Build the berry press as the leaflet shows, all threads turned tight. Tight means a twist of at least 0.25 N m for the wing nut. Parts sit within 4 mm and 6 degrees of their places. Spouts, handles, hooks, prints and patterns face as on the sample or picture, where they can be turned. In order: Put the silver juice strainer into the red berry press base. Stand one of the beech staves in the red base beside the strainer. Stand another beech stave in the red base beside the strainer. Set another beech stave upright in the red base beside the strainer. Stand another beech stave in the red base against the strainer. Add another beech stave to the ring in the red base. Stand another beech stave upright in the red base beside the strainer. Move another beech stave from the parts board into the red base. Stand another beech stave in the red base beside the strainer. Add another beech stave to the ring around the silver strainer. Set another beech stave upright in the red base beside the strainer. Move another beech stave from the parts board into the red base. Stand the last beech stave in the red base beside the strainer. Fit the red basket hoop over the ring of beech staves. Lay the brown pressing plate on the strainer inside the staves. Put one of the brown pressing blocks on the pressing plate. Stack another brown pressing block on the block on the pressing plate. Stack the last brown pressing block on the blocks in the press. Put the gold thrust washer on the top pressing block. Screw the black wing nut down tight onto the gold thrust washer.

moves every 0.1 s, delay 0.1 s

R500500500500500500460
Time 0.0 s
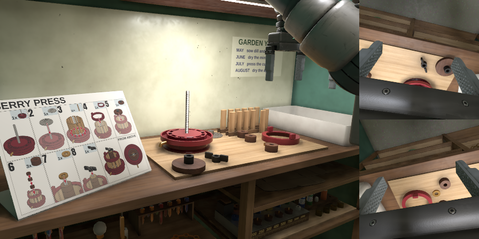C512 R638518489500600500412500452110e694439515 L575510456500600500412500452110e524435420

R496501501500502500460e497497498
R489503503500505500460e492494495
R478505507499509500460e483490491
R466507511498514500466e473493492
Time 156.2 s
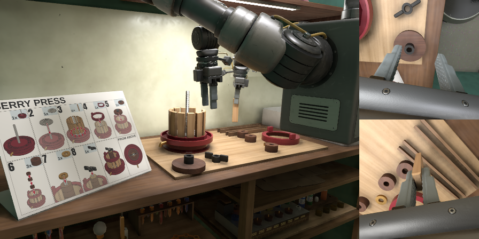C512 R567548594492600501516500599011e628467569 L522536477509599505535501407054e477452428

R460498462500518500500e467497483 L481532495504482493500
R460498462500518500500e465495479 L482531496506483493500e479542469
R460497462500518501500e464496477 L483530496507484493500
R460497462500519501500e463498474 L484529497507484492500
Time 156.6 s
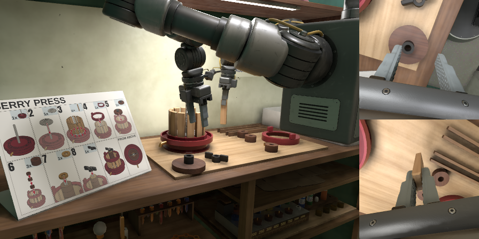C512 R547547575493600504545499589011e610465559 L513552475518597516562502421054e466472413

R461498463500518500500e461500470 L485528498507484492500
R462498464500517500500e461502467 L487528500508484492500
R463498464500517500500e463502464 L490528501508485492500
R468498470500514501500e468501466 L494523502507488493500
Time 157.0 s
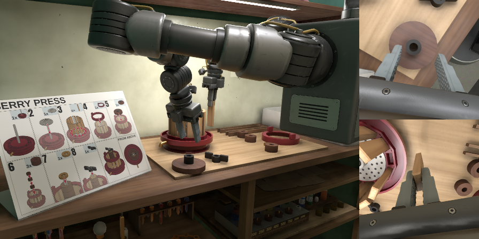C512 R532546561494600506565500576011e597465548 L508563474523593530577501436054e463483402

R477498479500510501500e478502475 L498515503506492495500
R488499488500506500500 L501508503504495497500
R496500496
L501501501
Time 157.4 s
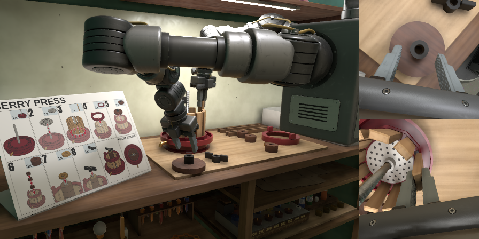C512 R522546551495600507576500565011e587466537 L506570475526588540585500447054e463491394

hold
hold
R498504499
R496507499500500501500
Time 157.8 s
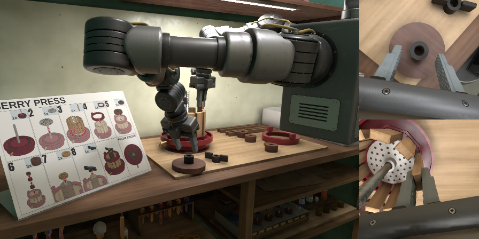C512 R521546551495600507576500565011e586467536 L506571475526588541585500448054e463492393

R496509500
R498509500
R500512500
R500513500
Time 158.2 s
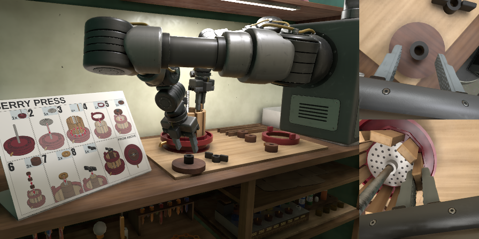C512 R520550550494600507576500565011e585470537 L506571475526588541585500447054e463492394

R500511500
R500508500
hold
hold
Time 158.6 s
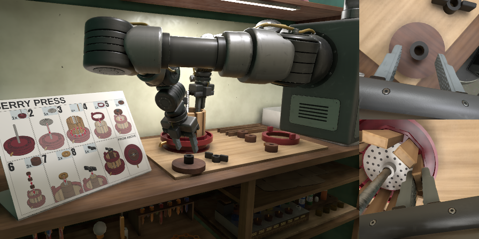C512 R520554551494600507576500565011e585472537 L506571475526588541585500447054e463492394

R501502500500499500510
hold
hold
R500502500
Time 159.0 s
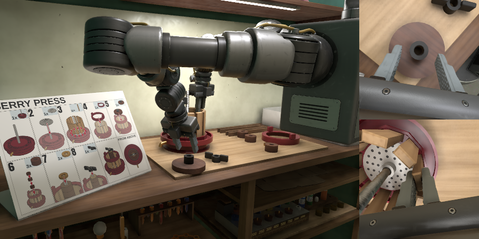C512 R520554550493600507576501565011e585472538 L506571475525588541585500447054e463492394

hold
hold
R500498500
R501490500
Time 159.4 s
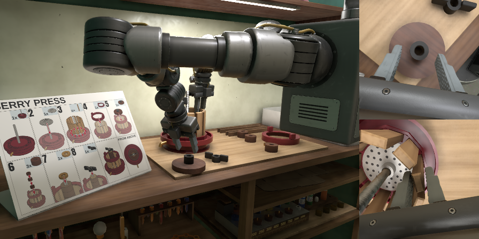C512 R520555550494600507576500565021e585472538 L506571476526588541585500447054e463492394

R501481500501500500500
R501466501501498501500
R503455502502494502513
R516462508503489504500
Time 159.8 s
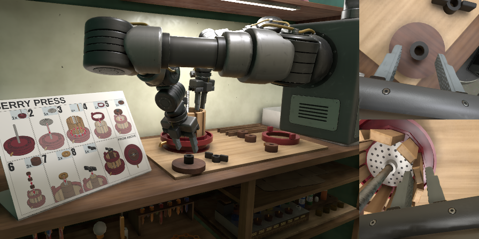C512 R520546551493599507575500566021e586467537 L506571476526588541585500447054e463492394

R531476513503484506500
R542495519502483508500
R546510521501484508500
R547517520501484508500e563503543
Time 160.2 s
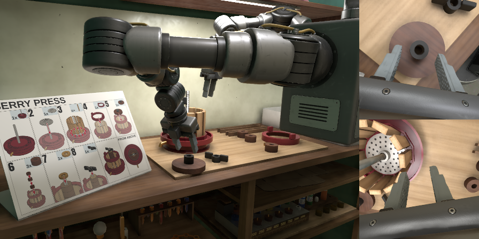C512 R532535556483598510560502580034e605456551 L506571475526588541585500447054e463492393

R548517518501483507500e564506537
R548516517501483507500
R549517519502484508500
R548517520502484508500
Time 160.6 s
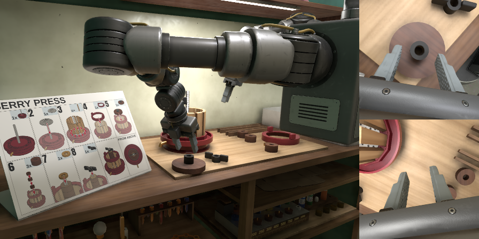C512 R552542564470595506538506592034e632459567 L506571475526588541585500447054e463492393

R549517520501483508500
R547516518501483508500
R547516518502483508500e565521504
R548516518502483508500
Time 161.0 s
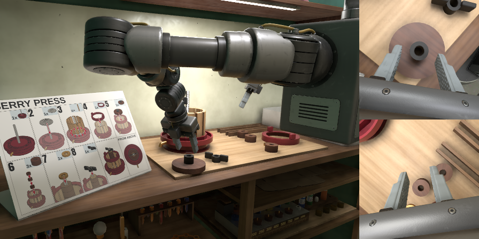C512 R572549573457590499513507599034e662469576 L506571476526588541585500447054e463492393

R549516519502484508500
R549517519501484508500
R547517518501484507500
R544520516502484507500
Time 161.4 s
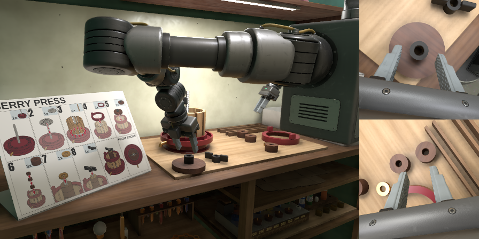C512 R593556581448585490488504599034e688479574 L506571475526588541585500447054e463492393

R538523514502484507500
R525522509500487506500
R512518504500492504500 L500500500
R503510501500496501500
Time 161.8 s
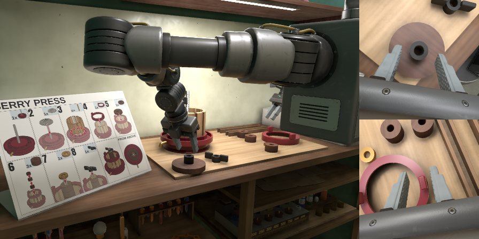C512 R609565587443579479466500594034e700487570 L506570475525588541585500447054e463492393

R500503500
hold
hold
R500507500
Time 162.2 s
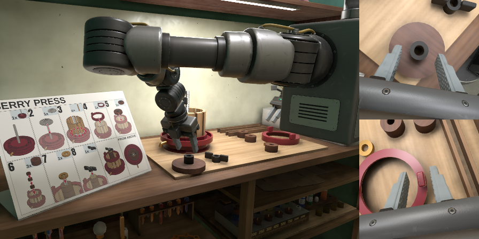C512 R610568587443579477463500593034e700488570 L506571475526588541585500447054e463492393

R500515500500501500500
R500521500
R501523500501501500500
R501517500
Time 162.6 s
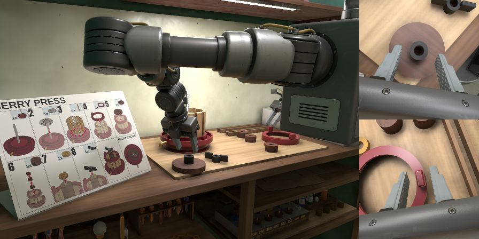C512 R610574587443579477464500593034e699491571 L506571475526588541585500447054e463492394

R500510500
hold
hold
R500500500500500500466
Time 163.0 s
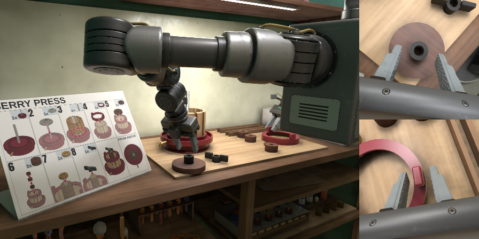C512 R610579587443579479464499593034e698493572 L506571475525588541585500447054e463492393

hold
hold
hold
hold
